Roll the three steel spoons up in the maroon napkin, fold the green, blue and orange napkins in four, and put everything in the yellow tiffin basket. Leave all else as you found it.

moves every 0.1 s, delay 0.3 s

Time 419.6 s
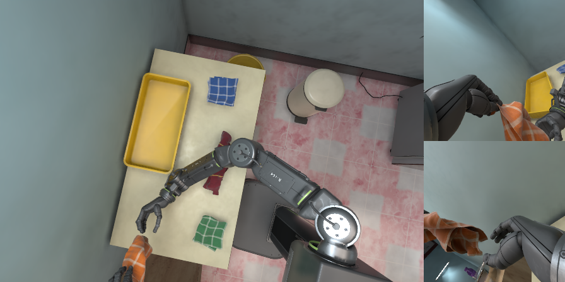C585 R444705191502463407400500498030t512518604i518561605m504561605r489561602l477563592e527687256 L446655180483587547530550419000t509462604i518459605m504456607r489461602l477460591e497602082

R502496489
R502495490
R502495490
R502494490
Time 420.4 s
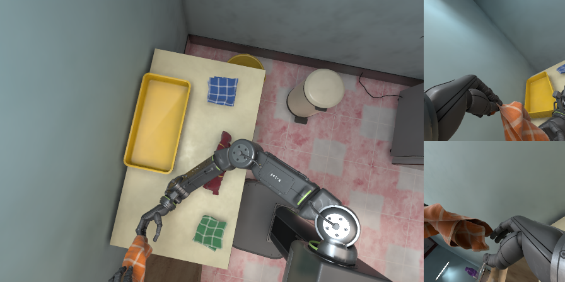C585 R445703184501463407400500498030t512518604i518561605m504561605r489561602l477563592e527688255 L446655180483587547530550419000t509462604i518459605m504456607r489461602l477460591e497602082

R501494498
hold
hold
hold
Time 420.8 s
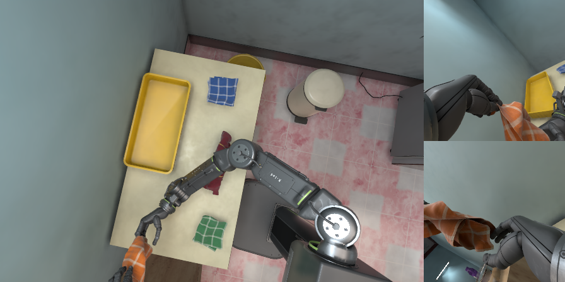C585 R445701182502463407400500498030t512518604i518561605m504561605r489561602l477563592e526688255 L446655180483587547530550419000t509462604i518459605m504456607r489461602l477460591e497602082

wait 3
R502499500t500504500i500496500m500496500r500496500l500495500
Ri500495500r500495500
Rm500495500r500495500l500495500
Rt500503500i500495500m500495500r500495500l500495500
R501499500t500503500i500495500m500495500r500495500l500495500
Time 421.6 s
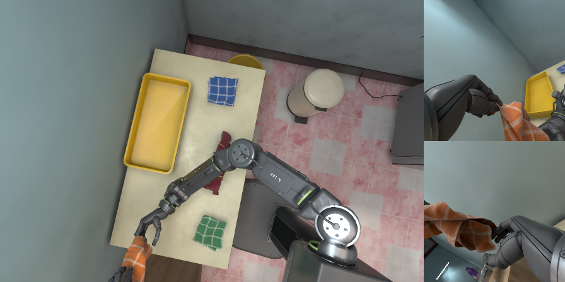C585 R445701182502463407400500498029t512519604i518560605m504560605r489561602l477561592e526688255 L446655180483587547530550419000t509462604i518459605m504456607r489461602l477460591e497602082

Rt500503500i500495500m500495500r500495500l500495500
Rt500503500i500495500m500495500r500495500l500495500
Rt500503500i500495500m500495500r500495500l500495500
Rt500504500i500495500m500495500r500495500l501495500
